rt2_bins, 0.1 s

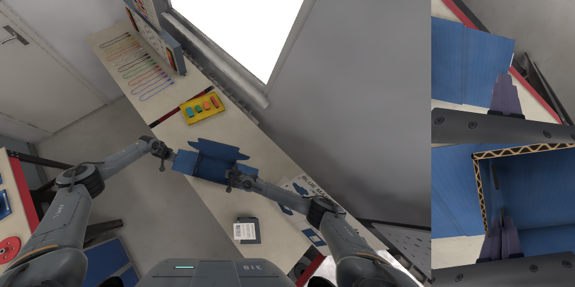R 389 -113 44, 38 -7 -92, 19 98 0, 6. L 461 280 45, 1 -7 -100, 24 97 -7, 0. Base. Head 0 69. Camera 216 0 966, 36 0 -93, 0 -100 0

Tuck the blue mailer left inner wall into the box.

0 128 128 128 128 128 128 255 133 131 123 129 128 128 255 128 128 128 128 128
